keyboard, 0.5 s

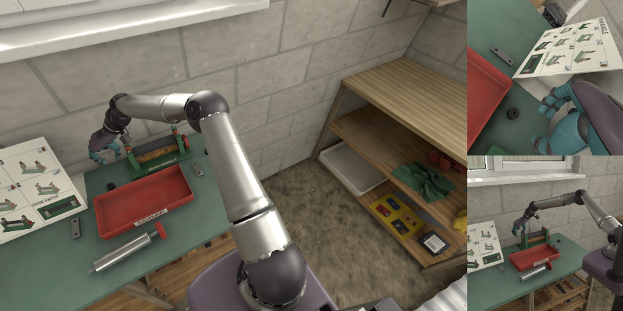R -455 648 511, -9 99 7, -88 -5 -47, 31, tips 15 24 124, 24 70 125, 6 70 125, -10 40 66, -21 39 59. Base. Camera 803, 0 78 63, 100 0 0

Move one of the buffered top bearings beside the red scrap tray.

> d26 r11 w48 i1
